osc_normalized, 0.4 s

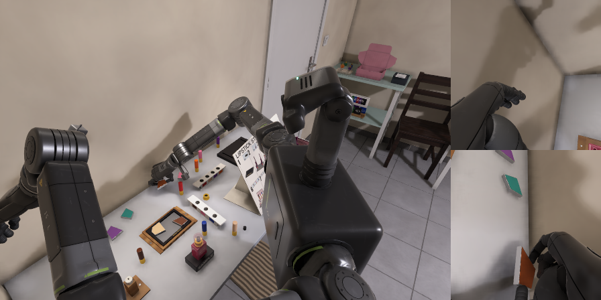R 463 -501 884, 12 -33 -94, 94 34 0, 21, tips 17 22 106, 17 71 108, 6 44 64, -10 41 58, -22 40 52. L 559 70 1297, 0 0 -100, -100 0 0, 96, tips 15 12 123, 21 -106 124, 4 -106 125, -13 -107 122, -28 -104 102. Base. Camera 210 424 1732, -4 -81 -58, -100 4 1

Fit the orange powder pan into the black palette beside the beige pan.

[-0.100, 0.250, 0.201, -0.006, 0.020, 0.599, 0.87, 0.000, 0.000, 0.000, 0.000, 0.000, 0.000, 0.000, 0.000, 0.000, 0.001, 0.009, -0.009, -0.004, 0.010, -0.008, 0.000, 0.000, 0.000, 0.000, 0.000, 0.000, -1.00, 0.000, 0.000, 0.000, 0.000, 0.000, 0.000, 0.000, 0.000, 0.000, 0.000, 0.000, 0.000, 0.000, 0.000, 0.000, 0.000, 0.000, 0.000]
